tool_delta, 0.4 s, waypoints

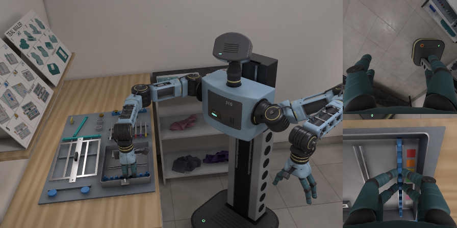R -235 945 1091, 1 100 -1, 7 -1 -100, 2, tips 19 -9 131, 19 9 131, -19 10 131, -19 -8 130. L 384 869 884, 0 100 0, -67 0 74, 112, tips 19 66 131, 19 -66 131, -19 -66 131, -19 66 131. Base. Camera 980, -3 51 86, 100 6 0

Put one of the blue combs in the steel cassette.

R500500500500500500509t500495500i500505500m500505500r500495500 L500500500 B500500500
